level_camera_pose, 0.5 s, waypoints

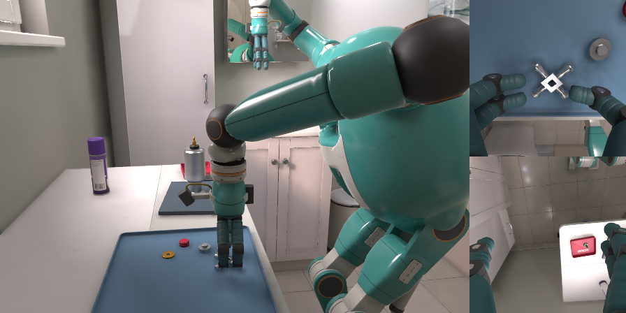R 82 45 1286, 0 100 0, 9 0 -100, 126, tips 0 -75 146, 12 74 147, -12 74 147. L -12 350 583, -1 100 0, -6 0 100, 45, tips 0 32 129, 12 -30 131, -12 -31 130. Base. Camera 374, 0 28 96, 100 0 0
R520511572500600500509500400126t500500500i500500500m500500500 L497588396499600500494500600045t500500500i500500500m500500500 B500500500

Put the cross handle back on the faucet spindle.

L497591396500600500494500600036t500494500i500505500m500504500
